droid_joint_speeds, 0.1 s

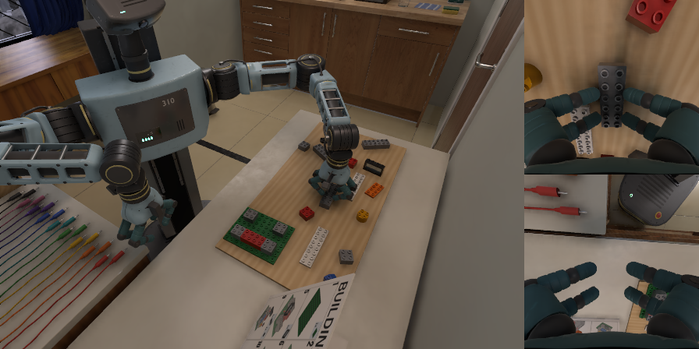R joints 125 43 -114 121 -68 79 130, 385 -132 877, 0 0 -100, -50 86 0, 32, tips 19 -24 109, 19 24 109, -19 24 109, -19 -24 109. L joints 98 70 -104 98 -88 83 -124, 472 367 782, 0 0 -100, -89 -46 0, 25, tips 19 20 109, 19 -21 109, -19 -21 109, -19 20 109. Torso joints 541. Base. Camera 870 -124 1451, -61 38 -69, 54 84 -2

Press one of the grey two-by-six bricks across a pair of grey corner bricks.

[0.00, 0.00, 0.00, 0.00, 0.00, 0.00, 0.00, 0.71, 0.000, 0.000, 0.000, 0.000, 0.000, 0.000, 0.000, 0.000, 0.000, 0.000, 0.000, 0.000, -0.01, 0.00, 0.00, -0.01, 0.00, -0.01, 0.00, 0.86, 0.000, -0.023, 0.010, 0.000, 0.011, 0.010, 0.000, 0.011, 0.010, 0.000, -0.011, 0.010, 0.000, 0.000, 0.000, 0.00]
